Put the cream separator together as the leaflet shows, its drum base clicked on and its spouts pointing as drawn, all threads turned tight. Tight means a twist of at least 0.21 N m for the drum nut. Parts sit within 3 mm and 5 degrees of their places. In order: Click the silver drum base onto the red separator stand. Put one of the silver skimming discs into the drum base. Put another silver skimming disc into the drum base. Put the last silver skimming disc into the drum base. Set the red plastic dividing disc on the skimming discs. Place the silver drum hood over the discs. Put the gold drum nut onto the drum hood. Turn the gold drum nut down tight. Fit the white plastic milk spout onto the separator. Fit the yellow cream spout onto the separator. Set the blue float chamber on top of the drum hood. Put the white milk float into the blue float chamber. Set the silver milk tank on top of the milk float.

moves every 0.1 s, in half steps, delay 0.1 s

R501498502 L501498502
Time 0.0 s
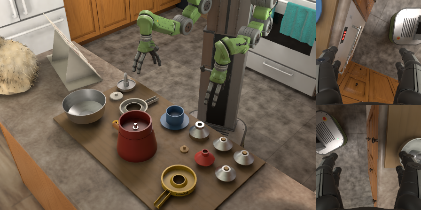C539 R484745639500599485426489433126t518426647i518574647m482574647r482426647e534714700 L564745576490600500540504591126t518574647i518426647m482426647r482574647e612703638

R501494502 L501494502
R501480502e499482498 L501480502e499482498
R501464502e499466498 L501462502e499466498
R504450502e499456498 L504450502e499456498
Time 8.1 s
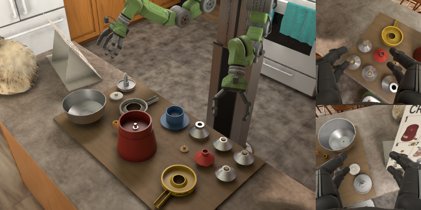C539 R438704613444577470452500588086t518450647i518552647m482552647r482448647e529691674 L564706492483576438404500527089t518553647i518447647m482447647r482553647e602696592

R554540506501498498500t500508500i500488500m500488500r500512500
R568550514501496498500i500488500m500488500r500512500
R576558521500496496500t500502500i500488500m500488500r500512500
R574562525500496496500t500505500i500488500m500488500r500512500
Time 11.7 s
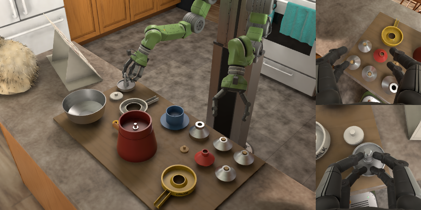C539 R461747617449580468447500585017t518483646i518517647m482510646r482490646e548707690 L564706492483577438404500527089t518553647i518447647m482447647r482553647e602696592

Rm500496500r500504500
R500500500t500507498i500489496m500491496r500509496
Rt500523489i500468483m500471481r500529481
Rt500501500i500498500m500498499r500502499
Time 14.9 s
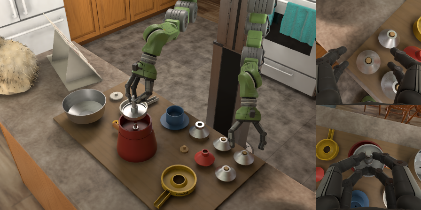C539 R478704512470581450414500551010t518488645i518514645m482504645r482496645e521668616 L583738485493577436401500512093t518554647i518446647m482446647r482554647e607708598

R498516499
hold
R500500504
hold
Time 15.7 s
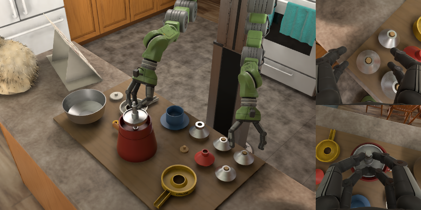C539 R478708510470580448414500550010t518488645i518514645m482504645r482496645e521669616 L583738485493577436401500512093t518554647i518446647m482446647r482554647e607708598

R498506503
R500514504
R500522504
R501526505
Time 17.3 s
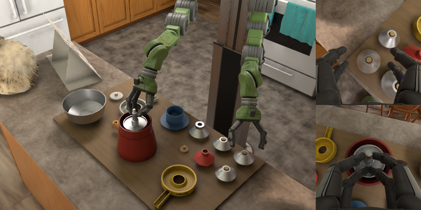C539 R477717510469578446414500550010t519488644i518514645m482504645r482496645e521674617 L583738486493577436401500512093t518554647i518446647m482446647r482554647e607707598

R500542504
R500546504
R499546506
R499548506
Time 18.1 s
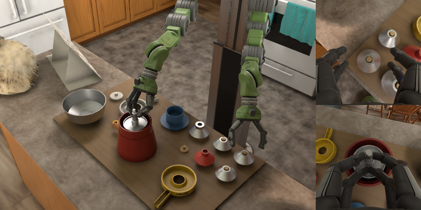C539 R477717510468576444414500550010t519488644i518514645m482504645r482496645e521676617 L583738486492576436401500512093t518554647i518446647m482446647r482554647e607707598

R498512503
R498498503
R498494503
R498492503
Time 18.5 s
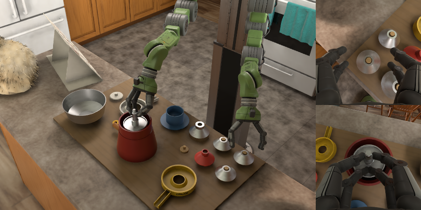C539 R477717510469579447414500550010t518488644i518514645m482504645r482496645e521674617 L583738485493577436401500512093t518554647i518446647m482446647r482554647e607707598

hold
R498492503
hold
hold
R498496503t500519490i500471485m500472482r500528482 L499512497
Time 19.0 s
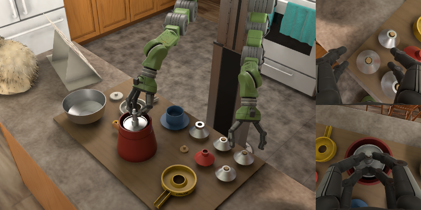C539 R477717510470579447414500550010t518488645i518514645m482504645r482496645e521673617 L583738485493577436401500512093t518554647i518446647m482446647r482554647e607707598

R501498503t500499500i500499500m500499500r500501500 L497528494
Ri500501500m500501500r500499500 L498538492499498502500
R499496502t500499500i500501500m500501500r500499500 L498538492
R499486502t500499499i500501499m500501499r500499499 L499536495
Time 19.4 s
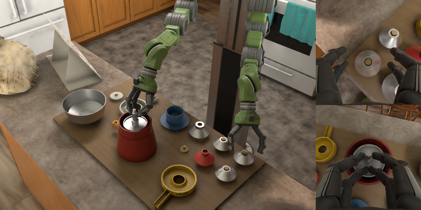C539 R477717510469579447414500551015t518485645i518516646m482507646r482493646e521673617 L582745483493577436401500511093t518554647i518446647m482446647r482554647e607709597

R500472504t500501499i500499499m500499499r500501499 L499526497t500496500i500502500m500502500r500498500
R499454509500504500500t500495500i500505500m500506500r500494500 L499516502t500494500i500505500m500505500r500495500
R496440519500508500500t500487502i500512501m500518501r500482501 L500508504
R490428536500510500500t500483502i500515501m500522501r500478501 L500502504i500505500m500505500r500495500
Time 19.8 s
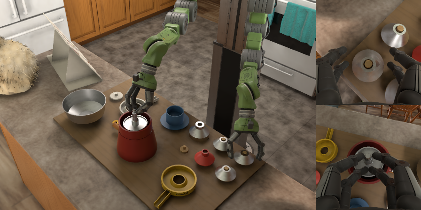C539 R477711510469579448414500551016t518484644i518516645m482508645r482492645e521671617 L582750482493577436401500511088t518551647i518447647m482447647r482553647e607710597

R481426556500512500500t500489501i500511501 Li500505500m500505500r500495500
R473438574499514502500t500496500m500510500r500490500 Li500505500m500505500r500495500
R466454589499516502500 Lt500499500
R464468597500514500500 Lt500497500m500502500r500498500
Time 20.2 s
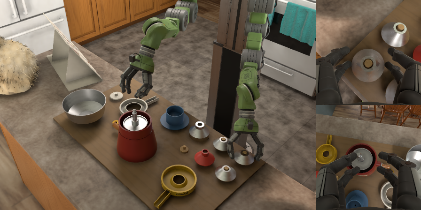C539 R472695523463578450420500560045t518469646i518530646m482529647r482471646e521672625 L582751482493576436401499511079t518549647i518454647m482453647r482547647e607710597

R463478599500514500500 L501498503t500499500i500502500m500503500r500497500
R462488601502516501500 Lt500498500i500505500m500506500r500494500
R463496603502516501500e497520556 L501496503
R463502603500514500500e498520559 L501488503t500498500i500505500m500507500r500493500
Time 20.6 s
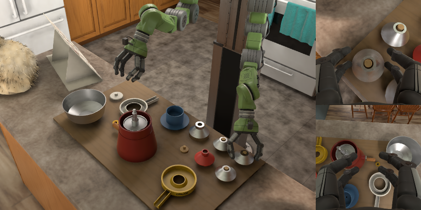C539 R464691545457578454427500568045t518469646i518531646m482530646r482470646e520677638 L582751482493576436401499511073t518547647i518457647m482454647r482546647e607710597

R461504602500514500500e499522557 L501476503t500499500i500497500m500501500r500499500
R461508602502516501500 L498458503
R461512602502516501500e501530549 L494444503500502500500
R461516602502514501500e502534548 L477434507501508498500
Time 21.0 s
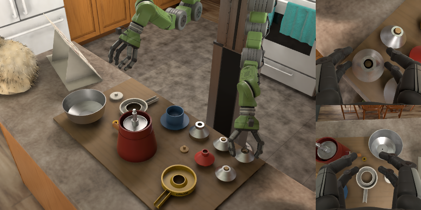C539 R456691564453577457433501575045t518469646i518531646m482530646r482470646e521681648 L582746482492576436401499511072t518545647i518457647m482454647r482546647e607709596

R461516602502514501500 L458428512500512500500m500502500r500498500
R462516601500516500500 L440428516500514500500
R462520601500516500500 L427434518500514500500r500497500
R463522599502514501500 L420440518500514500500m500503500
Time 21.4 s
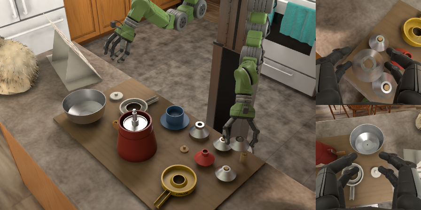C539 R447695588448577463443501582045t518469646i518531646m482530646r482470646e522689662 L571729485487576437402500520074t518545647i518455647m482454647r482546647e604704593

R466522594502514501500 L417444519500514500500
R471520578500512500500 L416448520500516500500
R477516563500510500500 L413450521500516500500
R483512548 L412452520501514503500m500504500r500496500
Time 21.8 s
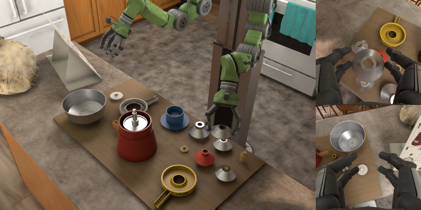C539 R440699605445577467450501587045t518469646i518531646m482530646r482470646e524692668 L555719488481576438404500529074t518545647i518455647m482454647r482546647e599700590

R490508533 L412456520502514501500
R494504518 L412458520500516500500
Re494516494 L412460520499516502500
Re494512494 L411462522499514502500
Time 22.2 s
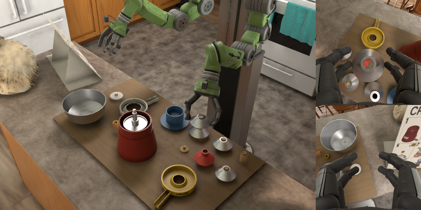C539 R437701612444577469452501588045t518469646i518531646m482530646r482470646e525695671 L532708493474577441409500541074t518545647i518455647m482454647r482546647e589694584

L409464521500514500500m500504500r500496500
L409468521500516500500r500495500
L408470523501516503500m500505500
L407474524501516503500
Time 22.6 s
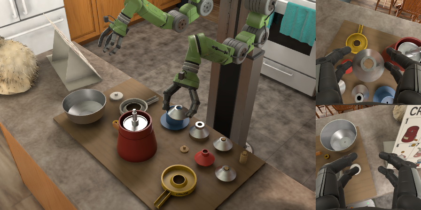C539 R437701612444577469452500588045t518469646i518531646m482530646r482470646e524695671 L511701497468577445414501551074t518545647i518455647m482454647r482546647e578687581

R503498502 L406478522499514502500
L405486521499514502500r500495499
L406494522499516502500
L413508521499514502500m500505499
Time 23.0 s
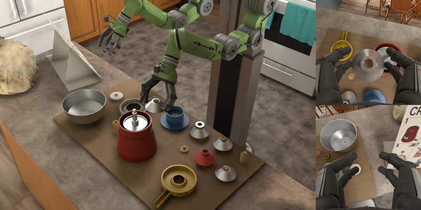C539 R437701612444577469452500588045t518469646i518531646m482530646r482470646e524695671 L492697501462577448419500559074t518545647i518455647m482454647r482546647e569682579

L424522518499512502500r500495500
L449534512499510502500m500506499
L473542507499508502500
L491536504r500494500
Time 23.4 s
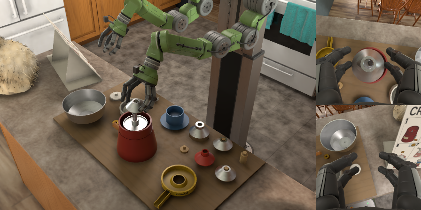C539 R437701612444577469452500588045t518469646i518531646m482530646r482470646e524695671 L475702505458577452425500566074t518545647i518455647m482454646r482546646e561679578

L499524502m500505500
hold
L503502502m500505501
hold
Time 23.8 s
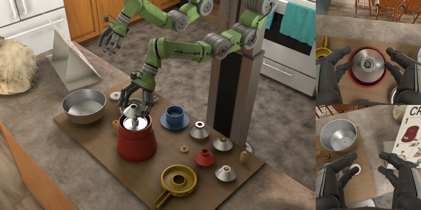C539 R437701612444577469452500588045t518469646i518531646m482530646r482470646e524695671 L473708505457576452426500567074t518545647i518455647m482455646r482546646e561682578

Lm500506501r500493501
L503498499
hold
hold
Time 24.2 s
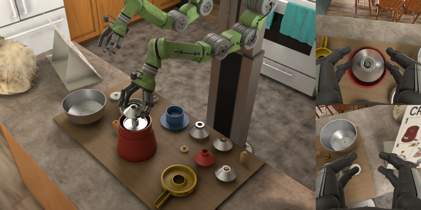C539 R437701612444577469452500588045t518469646i518531646m482530646r482470646e524695671 L473708505457576452426500567074t518545647i518455647m482454647r482545647e561682578

R504498500
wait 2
Lm500507499r500493499
hold
L503500502
L503504502501500503500
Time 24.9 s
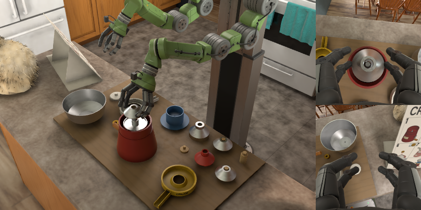C539 R437701612444577469452500588045t518469646i518531646m482530646r482470646e524695671 L473708505457576452426500567074t518545647i518455647m482454646r482545647e561682578

L504506500
L504508500m500498500r500503500
L504512500m500495501r500505501
L503516502r500506501
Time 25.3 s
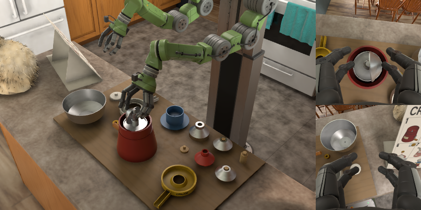C539 R437701612444577469452500588045t518469646i518531646m482530646r482470646e524695671 L474710505456576452426499567074t518545647i518455647m482459646r482541646e562683578

L503518502r500503500
L502520501
L502520501
L503518502
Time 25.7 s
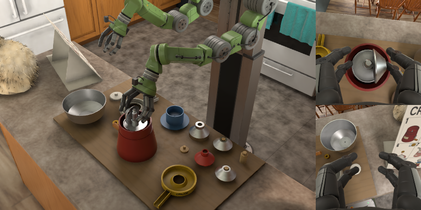C539 R437701612444577469452500588045t518469646i518531646m482530646r482470646e524695671 L474715505456576452426499567074t518545647i518455647m482456647r482545647e563686579

L503516502
L502514501
L503514499
L504512500
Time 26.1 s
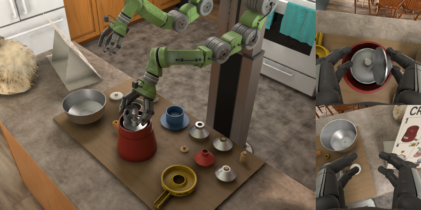C539 R437701613444577469452501588045t518469646i518531646m482530646r482470646e524695671 L473718505455576452426499567074t518545647i518455647m482456647r482549646e563687579

L505508499t500506500i500494500m500493500r500502501
Lt500508500i500493500m500492500r500503501
L505504496t500508500r500503501
L504504498t500503500
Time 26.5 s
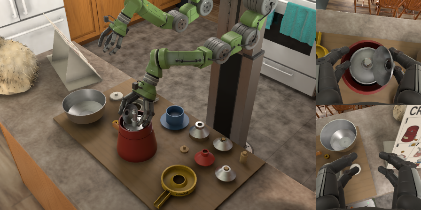C539 R437701612444577469452500588045t518469646i518531646m482530646r482470646e524695671 L473719505455576452426499567085t518552647i518450647m482450647r482552647e563687579

Lt500499500
hold
hold
Lr500499500
hold
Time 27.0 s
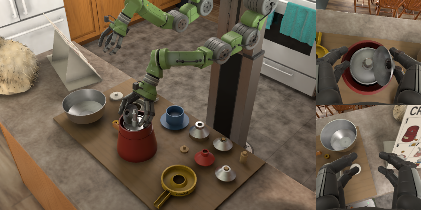C539 R437701612444577469452500588045t518469646i518531646m482530646r482470646e524695671 L474719505455576453426498567087t518552647i518449647m482448647r482552647e563687579

hold
L501500503
L500498504
L496496507
L495494509
L495494509r500503500
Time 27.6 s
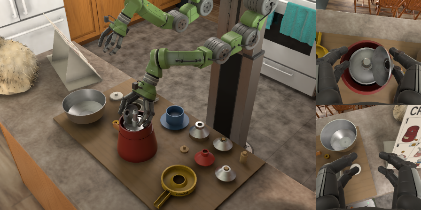C539 R437701612444577469452500588045t518469646i518531646m482530646r482470646e524695671 L473718505456576453426499567087t518552647i518449647m482448647r482550647e563687579

L493494508r500505500
L492494509
L491496511r500508500
L488496512r500510499
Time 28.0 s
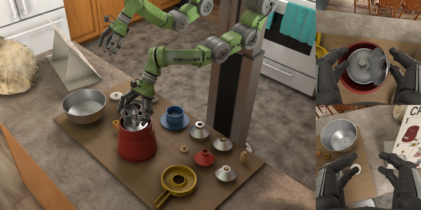C539 R437701612444577469452500588045t518469646i518531646m482530646r482470646e524695671 L472717507456576452426499567087t518552647i518449647m482448647r482546647e562686580

L488492512r500503499
L493490512r500499500
L495484509
L498472503r500498500
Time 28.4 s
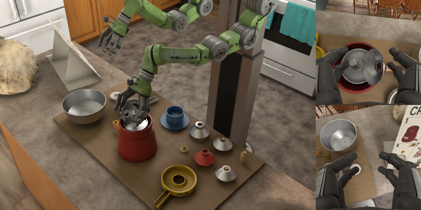C539 R437701612444577469452500588045t518469646i518531646m482530646r482470646e524695671 L469716509456576452426499567087t518552647i518449647m482448647r482554647e560685580

L501462503
L503456502
L504448500t500503500i500497500m500498500r500502500
L517438498500496500500
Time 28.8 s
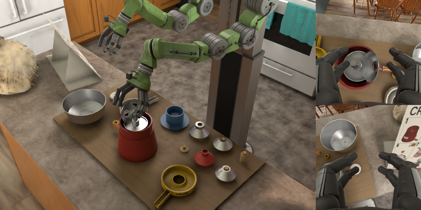C539 R437701612444577469452500588045t518469646i518531646m482530646r482470646e524695671 L468708510456576452426499567087t518552647i518449647m482448647r482552647e559681580

L536434498500494500500e510474499
Re497502498 L567448497500492500500e529494503
L594468494500488500500e544514507
L605488494501488498500e552526510
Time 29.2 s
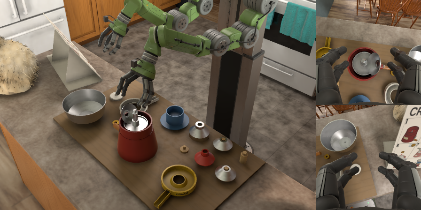C539 R437701612444577469452501588045t518469646i518531646m482530646r482470646e524695671 L476696509457576450423499564092t518554647i518446647m482446647r482554647e562679580

L607494491501488498500e555524513
L607506491501488498500e556526514
L606510493501488498500e555528516
L605514494499488497500e554528518
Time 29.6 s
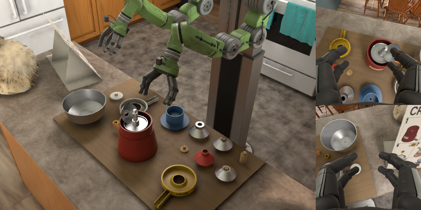C539 R437701612444577469452500588045t518469646i518531646m482530646r482470646e524695671 L499695507462576447418499557092t518555647i518446647m482446647r482554647e575685584

L605514494499486497500e553524520
L606516493501486498500e554520522
L606518493501488498500
L604522493501488498500
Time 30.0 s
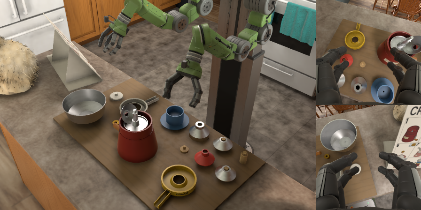C539 R437701612444577469452500588045t518469646i518531646m482530646r482470646e524696671 L524698506468576443413499549092t518555647i518446647m482446647r482554647e591692590

Re498498499 L596522494501488498500e538530518
Re498496499 L582518495500490496500e530528513
L569516496500492496500
L550512497501494498500
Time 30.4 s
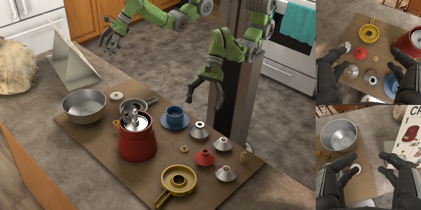C539 R437701612444577469452500588045t518469646i518531646m482530646r482470646e524695671 L544702504473576441409500542092t518555647i518446647m482446647r482554647e598697594

L534510497
L519504499
L508500502
hold
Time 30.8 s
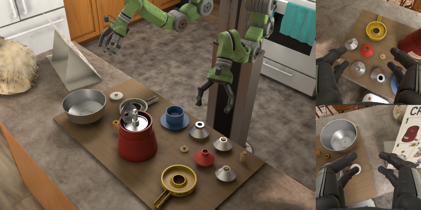C539 R437701612444577469452500588045t518469646i518531646m482530646r482470646e524695671 L550704504474577441409500540092t518555647i518446647m482446647r482554647e600698595

hold
B501501500
B507505500
B517512499
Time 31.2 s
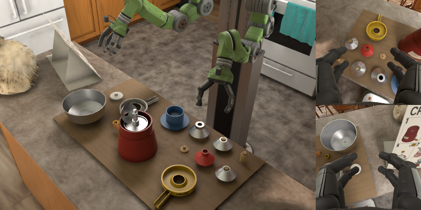C539 R437701612444577469452501588045t518469646i518531646m482530646r482470646e524695669 L550704503474577441408501540092t518555647i518446647m482446647r482554647e600698594

B529520498
B539527498
B546532498
B547534498
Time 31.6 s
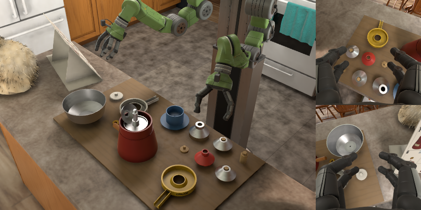C539 R433701594444577469453501588045t518469646i518531646m482530646r482470646e520695651 L545704485474577441409501541092t518555647i518446647m482446647r482554647e596698575

B546533497
B541528497
B533522498
B522515499
